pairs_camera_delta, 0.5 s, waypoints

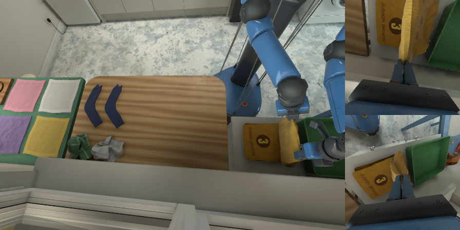R 502 7 653, 56 40 72, 82 -12 -56, 8. L 496 158 602, 8 38 92, 99 4 -10, 8. Base. Camera 1028, -12 -32 -94

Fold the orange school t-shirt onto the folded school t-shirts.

R: position x=-27 y=+7 z=+27 rotation rx=-0.4 ry=+0.8 rz=-0.2 grip=-1 | L: position x=-27 y=+6 z=+27 rotation rx=-0.4 ry=+6.5 rz=-2.1 grip=+1 | base forward=+0 left=+0 turn_left=+0.0
